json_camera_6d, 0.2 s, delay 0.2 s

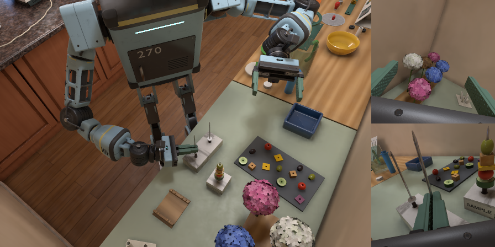R 34 96 1009, 98 -8 16, 16 79 -60, 3. L 254 -83 735, -19 84 -52, -98 -16 9, 110. Base. Camera 972, -7 -59 -80
{"right": {"position": [0.034, 0.096, 1.009], "rotation": [0.083, -0.612, -0.786, 0.159, 0.787, -0.596], "gripper": 0.003}, "left": {"position": [0.254, -0.083, 0.735], "rotation": [0.003, -0.527, -0.850, -0.983, -0.159, 0.095], "gripper": 0.110}, "base": [0.000, 0.000, 0.000]}

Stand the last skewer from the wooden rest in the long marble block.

{"right": {"position": [0.035, 0.102, 1.018], "rotation": [0.084, -0.612, -0.787, 0.159, 0.788, -0.595], "gripper": 0.000}, "left": {"position": [0.254, -0.084, 0.735], "rotation": [0.003, -0.527, -0.850, -0.983, -0.159, 0.095], "gripper": 0.110}, "base": [0.000, 0.000, 0.000]}
